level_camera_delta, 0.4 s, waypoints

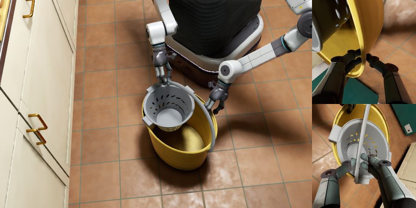R -17 1276 912, 17 75 -64, -49 -50 -72, 9, tips 0 -27 145, 12 0 147, -12 -1 145. L 188 1373 794, -30 85 -44, 84 45 30, 4, tips 0 10 145, 12 -10 148, -12 -11 147. Camera 1645, -4 85 53, 100 5 0

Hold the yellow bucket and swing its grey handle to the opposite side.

R494496495503503495497t500502499i500499498m500500500 L501501500500500500496t500495499i500506498m500505498
